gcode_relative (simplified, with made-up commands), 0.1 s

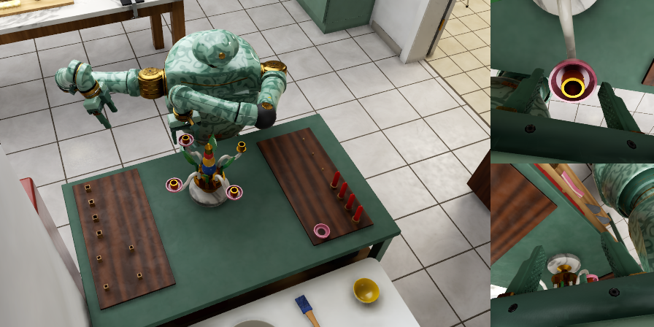R 299 -392 241, 8 33 -94, -97 25 0, 70. L 360 -129 164, 1 1 -100, 19 -98 -1, 70. Base. Camera 1566 -136 1509, -61 12 -78, 14 99 4

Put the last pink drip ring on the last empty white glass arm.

T2 G91 G1 X0.7 Y0.5 Z19.0 A0.1 B-0.2 C0.3 S74.4
